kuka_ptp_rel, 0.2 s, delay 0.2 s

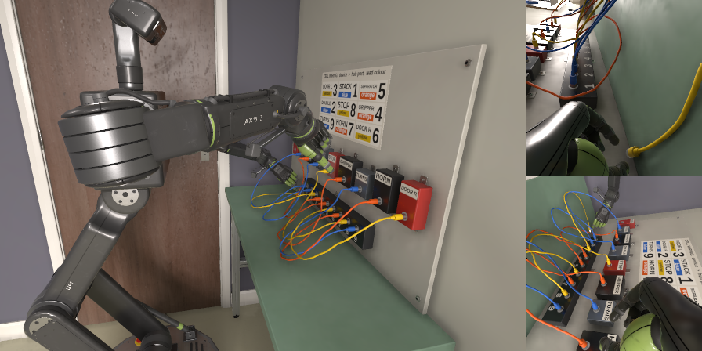R joints 132 83 -122 119 107 -38 -64, 481 -284 327, 70 -4 -72, 15 98 9, 12, tips 15 28 124, 15 65 125, 6 44 74, -10 40 66, -22 39 60. L joints 54 43 -61 39 137 -52 -145, 648 361 37, 72 -6 -70, -1 100 -10, 12, tips 15 -28 124, 15 -67 126, 6 -44 74, -10 -40 66, -21 -39 60. Torso joints 447. Base. Camera 176 -890 497, 23 93 -29, 97 -24 2

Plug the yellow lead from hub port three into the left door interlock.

R: GRIP(11.9)
L: PTP_REL {A1 -0.25, A2 -1.41, A3 0.66, A4 -2.61, A5 0.06, A6 -0.55, A7 -1.42}
L: GRIP(7.3)
L: SET_thumb({thumb_x -0.4, thumb_y 1.4, thumb_z 0.2})
L: SET_index({index_x -0.4, index_y -1.5, index_z 0.6})
L: SET_middle({middle_x -0.2, middle_y 0.0, middle_z 1.3})
